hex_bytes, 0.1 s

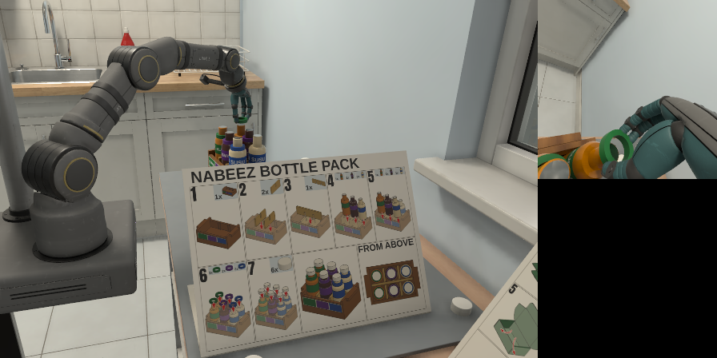R -78 349 1301, 0 100 0, 44 0 90, 34, tips 13 14 104, 18 62 105, 3 61 105. Base. Camera 540, 1 39 92, 100 -2 0

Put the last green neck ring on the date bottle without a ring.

7F880081080280D800C1F800800800800800800800800800800800800
